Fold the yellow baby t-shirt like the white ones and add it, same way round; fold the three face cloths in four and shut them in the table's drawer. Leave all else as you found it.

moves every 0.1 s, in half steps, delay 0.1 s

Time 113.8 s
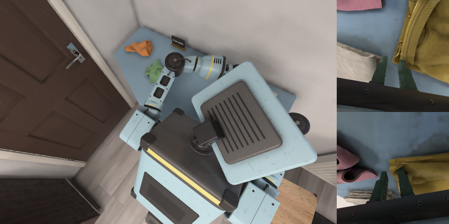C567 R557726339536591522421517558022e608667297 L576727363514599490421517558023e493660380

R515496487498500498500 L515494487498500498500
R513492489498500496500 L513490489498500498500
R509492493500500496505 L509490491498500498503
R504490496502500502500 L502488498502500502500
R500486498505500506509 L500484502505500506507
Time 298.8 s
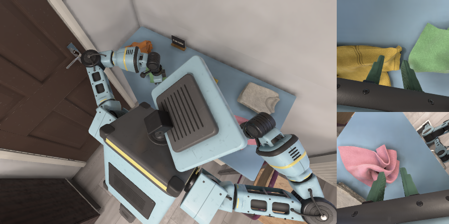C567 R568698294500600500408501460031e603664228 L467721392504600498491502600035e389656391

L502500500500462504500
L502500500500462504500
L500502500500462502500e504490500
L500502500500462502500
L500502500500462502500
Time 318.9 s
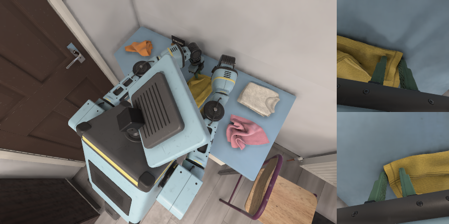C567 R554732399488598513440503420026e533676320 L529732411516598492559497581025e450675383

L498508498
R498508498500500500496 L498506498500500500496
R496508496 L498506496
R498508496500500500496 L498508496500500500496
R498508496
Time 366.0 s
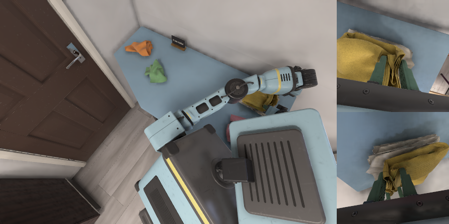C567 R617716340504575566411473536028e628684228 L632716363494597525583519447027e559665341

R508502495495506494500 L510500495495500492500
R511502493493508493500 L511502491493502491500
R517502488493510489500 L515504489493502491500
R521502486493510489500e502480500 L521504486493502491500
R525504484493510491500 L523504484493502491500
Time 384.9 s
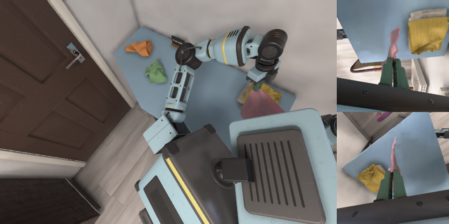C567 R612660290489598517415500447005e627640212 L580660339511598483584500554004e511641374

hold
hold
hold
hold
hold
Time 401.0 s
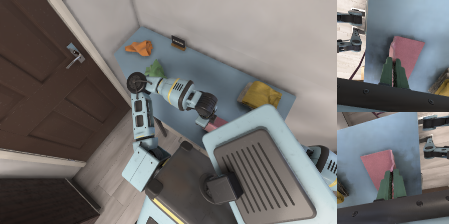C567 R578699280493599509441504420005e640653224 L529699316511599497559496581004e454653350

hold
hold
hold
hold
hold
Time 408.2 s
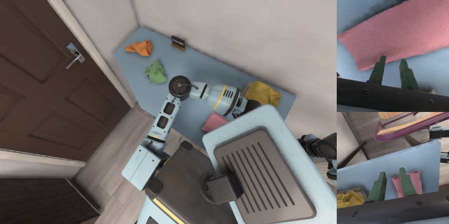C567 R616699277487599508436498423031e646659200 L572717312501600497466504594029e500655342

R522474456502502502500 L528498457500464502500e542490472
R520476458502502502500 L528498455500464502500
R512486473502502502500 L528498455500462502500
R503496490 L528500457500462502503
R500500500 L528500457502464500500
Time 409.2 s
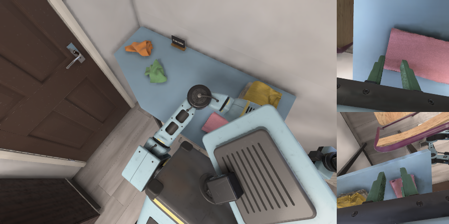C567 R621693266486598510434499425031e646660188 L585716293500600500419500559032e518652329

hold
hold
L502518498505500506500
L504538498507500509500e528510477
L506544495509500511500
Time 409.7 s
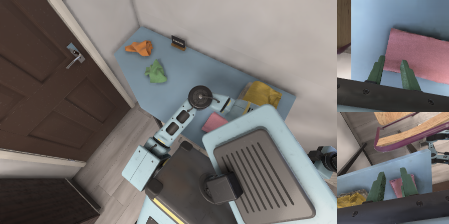C567 R621693266486598510434499425031e646660188 L585719292497600502420497559032e519653328

L504536498509500511500
L500532500
L500530500
L500526500500500500500
L500520500
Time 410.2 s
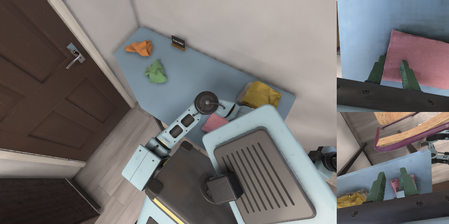C567 R621693266486598510434498425031e646660188 L586729292491599507420489559032e524657324

L500512500
hold
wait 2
L500500500
L500504500
L500508500
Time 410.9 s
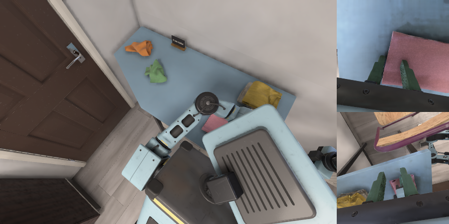C567 R621693266486598510434499425031e646660188 L586731292491599507420489559032e525658324

L498508500
L498508502
L500508502
L500506500
hold
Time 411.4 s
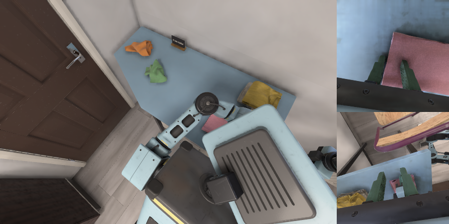C567 R621693266486598510434499425031e646660188 L586732292491599507420489559032e525659324

hold
L500504500500500500497
L498506502
L498506502500500500496
L496506502
L496508502498500500496
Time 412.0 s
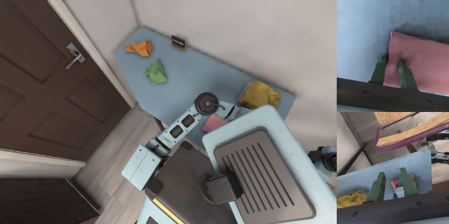C567 R621693266486598510434499425031e646660188 L585732292491599507420488559025e525659324

hold
L496506502500500500496
hold
L496508502500500500496
hold
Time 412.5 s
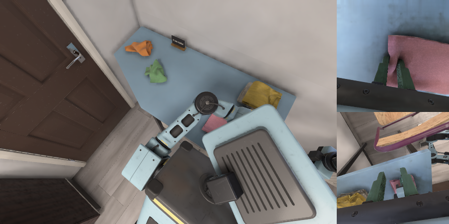C567 R621693266486598510434499425031e646660188 L585732293490599507420488559014e524659324

L496508502498500500496
L494506505
L494508505500500500497
L494508505500500500500
hold
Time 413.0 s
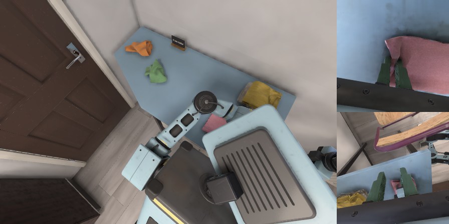C567 R621693266486598510434499425031e646660188 L584732293491599507420488559011e523659325

L496506502
L494506503500500500497
hold
L498508502
hold
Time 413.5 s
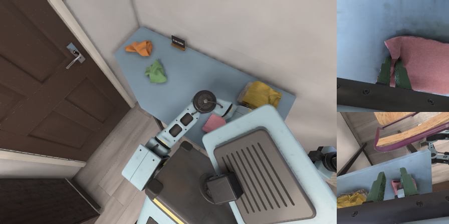C567 R621693266486598510434499425031e646660188 L583732294491599507420489559010e523659326

hold
L496482504496500496500
L493464507493500493500
L489456509493500491500
L487456507491500489500
L485458509491500489500
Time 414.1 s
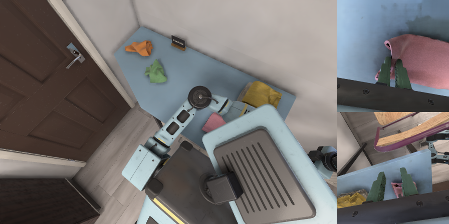C567 R621693266486598510434499425031e646660188 L581725295496600503420495559010e518656330

L483460514491500491500
L479464516493500491500e454482528
L474466518493500489500e450482528
L470468521491500489500
L468472525491500491500
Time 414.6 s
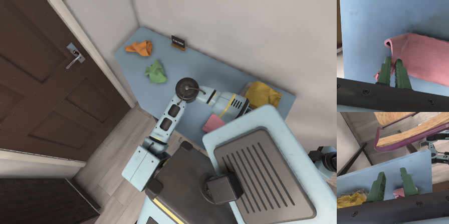C567 R621693266486598510434499425031e646660188 L576715299507600495420508559010e506652338

L466476527491500491500
L464480527491500489500
L462484527493500489500
L460488528493500491500
L460494530491500491500e430508522
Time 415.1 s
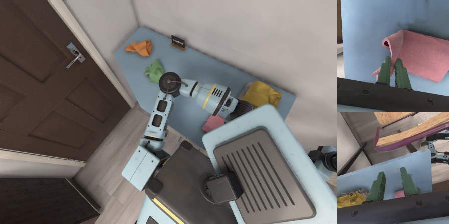C567 R621693266486598510434499425031e646660188 L566709306517598488421521558010e489653346

L459498532491500491500
L459502532493500489500
L458506530493500489500
L460512530491500491500
L462516529491500491500
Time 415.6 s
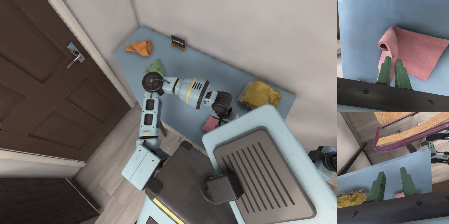C567 R621693266486598510434499425031e646660188 L555710314527594481424533556010e470657351

L464520527491500491500
L466524525493500489500
L468528523493500489500
L472530521493500491500
L483518514495500494500
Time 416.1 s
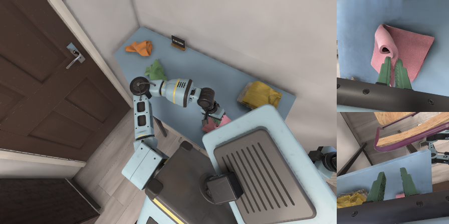C567 R621693266486598510434499425031e646660188 L546716321536590474428544553010e452666352

L494506505
hold
hold
L494514503e494498499
L488528505498500498500
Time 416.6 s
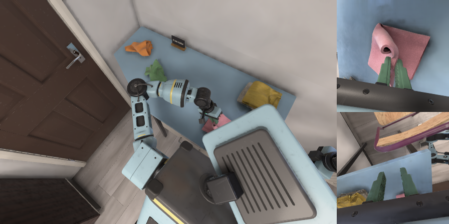C567 R621693266486598510434498425031e646660188 L544718322537589473428546552010e448668352

L486532505498500496500
L486534505498500496500
L489532507498500496500
L486530505498500496500
L492518505
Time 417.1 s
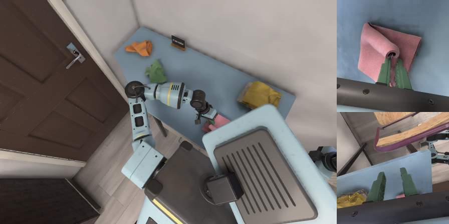C567 R621693266486598510434498425031e646659188 L541726324540587471430549551010e443672351

hold
hold
hold
L496498502502500504495
L494498505505500508510
L494498505505500508500
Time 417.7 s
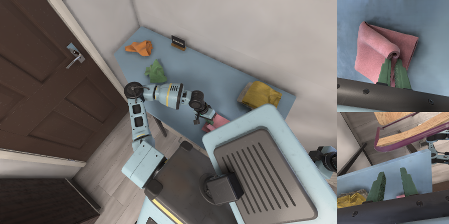C567 R621693266486598510434499425031e646659188 L540728324540587471430549551008e442673350

L496496502505500508510
L496496502505500508500
L496494502507500507500
L494488505509500511500
L494480503509500513500
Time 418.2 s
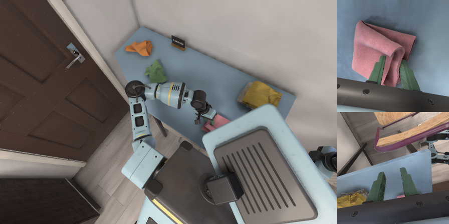C567 R621693266486598510434498425031e646659188 L538727325533591476426541554030e444671351

L496470504509500515500
L496460504511500515504
L496450504511500515500
L496450502509500515500
L498468502507500509500
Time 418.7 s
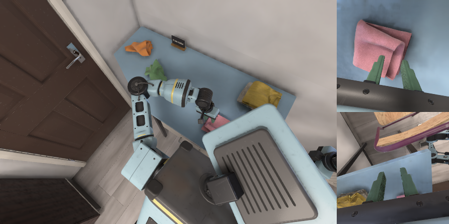C567 R621693266486598510434498425031e646659188 L537718326521597485422526557034e451664352

hold
hold
hold
hold
hold
R489502513500508500500 L503478506504514502500e510480497
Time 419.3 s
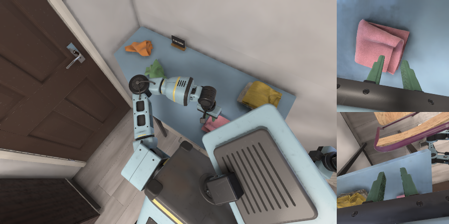C567 R621693266486598510434499425031e646659188 L537714327517598488421521558034e453661352

R476504526498518500500 L507460511508528503500
R471504533498520498500 L511456513510532505500
R471504533500520498500 L511468513508532503500
R471506533500520500500 L513480515506534501500
R471506531500520500500 L513490515506534499500
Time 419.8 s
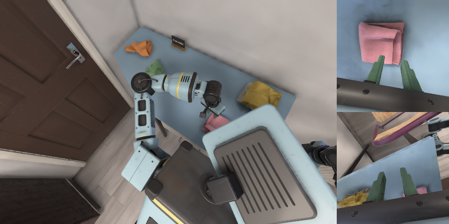C567 R615694273488599512423498436031e646658195 L539705330511599491438514577034e457656351

R471504531498520500500e495484537 L515496515504534500500
R471504531498520500500 L515496515504536498500
R471504533500520498500 L518496517504536498500
R471506531500520498500 L518496517504534498500
R471504531500520500500 L518494517504534498500
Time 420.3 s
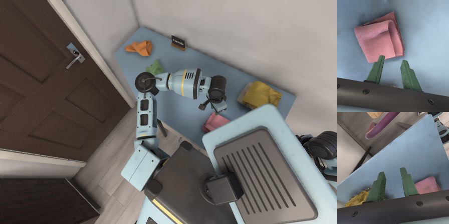C567 R607695282491599512413498452031e645655205 L543704334510599491467512594034e462656351

R473504533500520500500 L516496517504536500500
R473504533500520500500 L518498519504536500500
R471504531500520500500e485484539 L520498518504536498500
R471506531498520500500 L520496518504534498500
R471504531500520500500 L520496518504534498500e522498498
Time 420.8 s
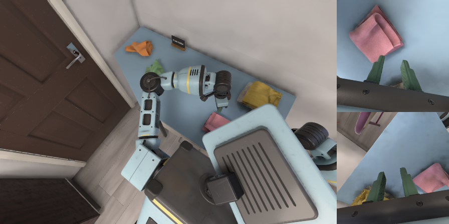C567 R599696290494599513405498469031e642652216 L548703339508599491500510600034e467658351

R473506531500520500500 L520498520502536498500e524498498
R473504531500520498503 L520498520504536498500e524500498
R471504531498520498500 L520498520504536498500e526502498
R471504531498520500500 L522498520504536500500e526498496
R471504531500520500500 L524498520504534498500
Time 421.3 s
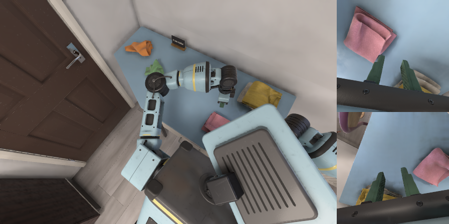C567 R591698298498599512401499488034e637649227 L554702344507599490533507594034e473658351

R471504531500520500500 L524498520504534498500
R471504533500520500500 L522498522504536498500
R471506531500520500500e475490536 L522500522504536498500
R471506531500520498500e473486535 L524500524504536498500
R473502531500520498500 L526498524504536500500
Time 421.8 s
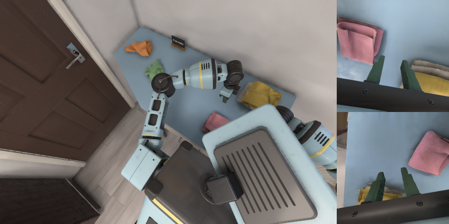C567 R583699307500599512400499507034e631647238 L560701350506599491562503578034e480658350

R473504531500520500500 L526500524504534500500
R471504531500520500500 L528498524504534498500
R471506531500520500500 L528500526504536498500
R472504529500518500500 L528500526504536498500
R483502518500510500500 L528500526504536498500
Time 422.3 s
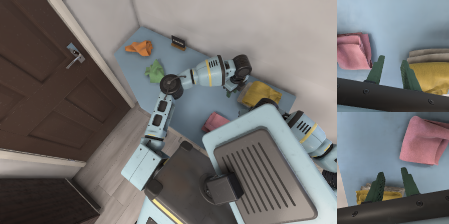C567 R576700315503599511403500526034e623646248 L567701357504600492584501554034e490659347

L529500528504536498500
R500500500 L531500527504534498500
R500500500500500500500 L530500525504532498500
R500500500 L518500517504520500500
L505500506502508500500
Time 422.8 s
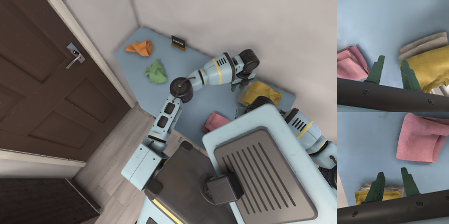C567 R574700316503599511404500528034e620646250 L575701364504600493597498525034e501659343

hold
hold
hold
B500502501
B501504502
B501508504
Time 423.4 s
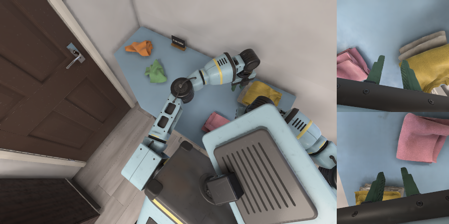C567 R574700317503599511404500528034e620646250 L575701364504600494597498524034e501659342

B502511505
B502515507
B502517508
B503520510
L500500500 B504523511
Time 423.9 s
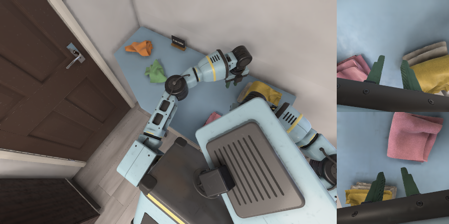C567 R567700323503599511403500526034e615646257 L567701370504600494597498526034e494659347

B504526512
B504528513
B504530514
B504532515
B504535516
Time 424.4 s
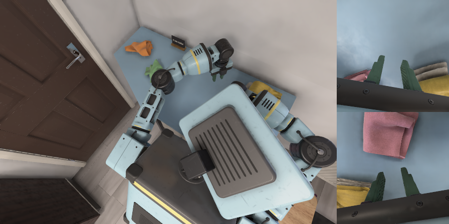C567 R552700336503599511402500522034e603646273 L550701383504600494595498530034e478659356

B505536517
B505537518
B505538519
B505539519
B505539518
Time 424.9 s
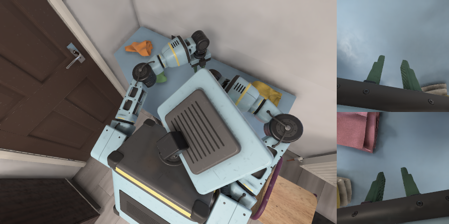C567 R529700352502599511401500515034e584646293 L524701399505600494593498536034e454659368

B506540518
B506540519
B505539519
B505539519
B505538518
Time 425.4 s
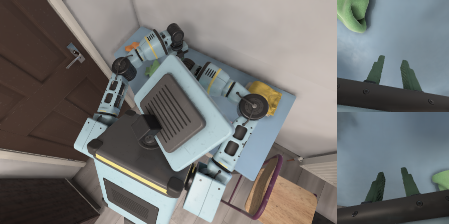C567 R504700369501599511400500508034e563646313 L495701416505600495590498543034e428659379

B505537517
B505535517
B505534516
B504532515
B504530514
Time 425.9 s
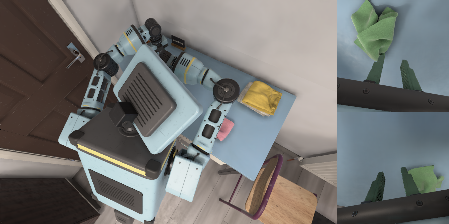C567 R480700382500599511400500502034e542646330 L468701428505600495587498549034e403659387

B504528514
B504525512
B503522511
B502520509
B502517508
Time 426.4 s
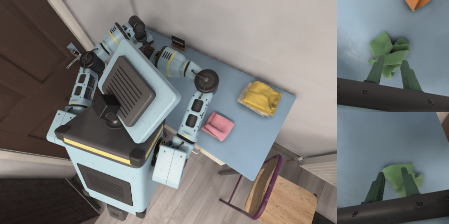C567 R461700391500599511400500497034e526646342 L447701436506600495585498553034e384659392

B502514506
B502510505
B501507504
B501504502
hold
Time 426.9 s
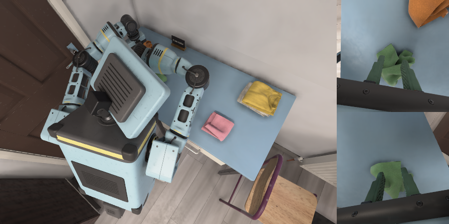C567 R452700395500599511400500495034e518646348 L437701440506600495584498555034e375659394

hold
hold
hold
hold
hold
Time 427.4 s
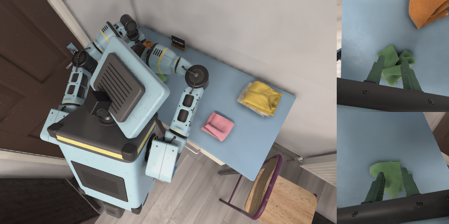C567 R452700395500599511400500495034e518646348 L437701440506600495584498555034e375659395

hold
R501520508498506498500
R500538518496512496500
R498548522494514497500
R498548522494514497500
R500546522494512497500
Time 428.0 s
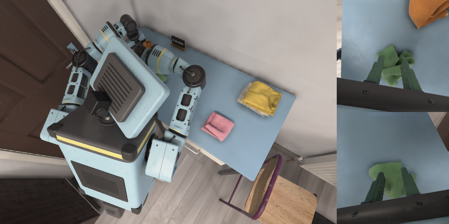C567 R452707398502600508400502501034e515649350 L437701440506600495584498555034e375659395

R500546522494512497500
R498546522494514499500
R498546522496514498500e477520512
R498546522496514496500
R498542520496512496500
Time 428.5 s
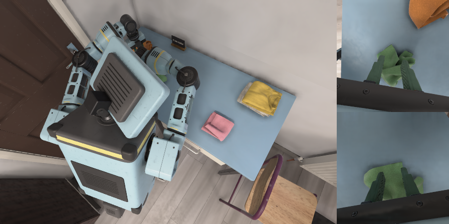C567 R451720404505600502401505514034e508657355 L437701440506600495584498555034e375659395

R499526512496508498500
R500508504
hold
hold
R498510502
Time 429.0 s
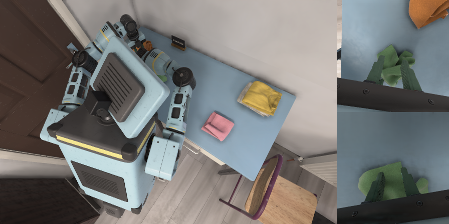C567 R451725406507600498402507520034e504660356 L437701440506600495584498555034e375659395

R499522506
R499526506
R498524504
R498514502
hold
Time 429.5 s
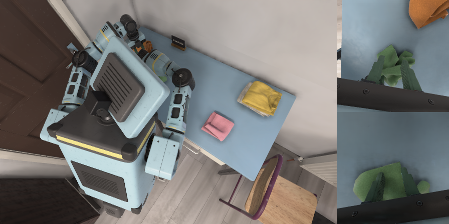C567 R451730408507600499402507520034e503663357 L437701440506600495584498555034e375659395

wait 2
R500502500
R500506500
R500510500
R500510500
R502510500
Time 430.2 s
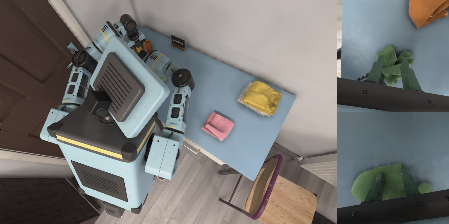C567 R450732408507600499402507520034e503664357 L437701440506600495584498555034e375659395

R502510500
hold
hold
hold
R502508500500500500496
R504508500
